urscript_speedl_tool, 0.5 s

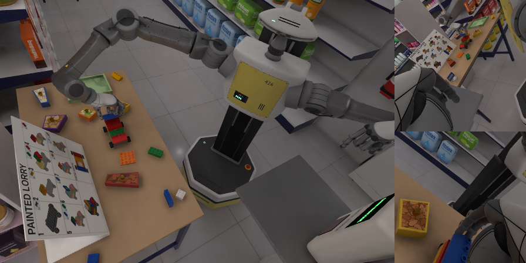R -276 761 660, 0 100 0, 86 0 51, 57, tips 13 14 134, 26 88 135, 7 88 135, -11 47 60. L 621 489 396, 1 100 0, 100 -1 -9, 55, tips 11 -2 134, 16 -100 136, 7 -47 80, -11 -44 71. Base. Camera 867, 13 77 62, 99 -16 0

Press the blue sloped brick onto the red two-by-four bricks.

speedl(in_tool([-0.005, 0.004, 0.026, 0.00, 0.00, 0.00]), a=5) # right
rq_move(150) # right
set_thumb([0.000, 0.000, 0.000]) # right
set_index([0.000, 0.000, 0.000]) # right
set_middle([0.000, 0.000, 0.000]) # right
set_ring([0.000, 0.000, 0.000]) # right
speedl(in_tool([0.000, 0.000, 0.000, 0.00, 0.00, 0.00]), a=5) # left
rq_move(120) # left
set_thumb([0.000, 0.000, 0.000]) # left
set_index([0.000, 0.000, 0.000]) # left
set_middle([0.000, 0.000, 0.000]) # left
set_ring([0.000, 0.000, 0.000]) # left
set_base([0.000, 0.000, 0.000])
